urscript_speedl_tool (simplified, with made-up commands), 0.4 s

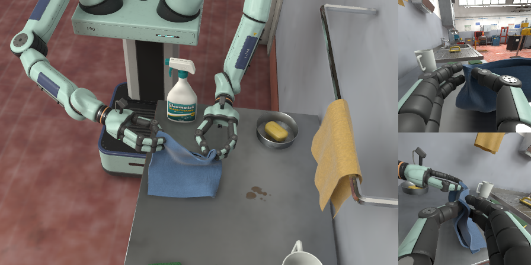R -68 1009 810, 91 10 -40, -38 -18 -91, 0, tips 0 -13 177, 15 9 178, -15 8 178. L 101 1013 777, -17 9 -98, -99 -1 17, 15, tips 0 26 175, 15 -13 178, -15 -9 177. Camera 2033, 4 77 64, 100 -5 0

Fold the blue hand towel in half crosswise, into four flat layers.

right: speedl(in_tool([-0.055, -0.108, -0.009, 0.01, 0.00, 0.15]), a=5)
right: rq_move(255)
right: set_thumb([0.000, 0.000, 0.000])
right: set_index([0.000, 0.000, 0.000])
right: set_middle([0.000, 0.000, 0.000])
left: speedl(in_tool([-0.075, -0.007, -0.085, 0.01, -0.27, 0.03]), a=5)
left: rq_move(254)
left: set_thumb([0.000, 0.000, 0.000])
left: set_index([0.000, 0.000, 0.000])
left: set_middle([0.000, 0.000, 0.000])
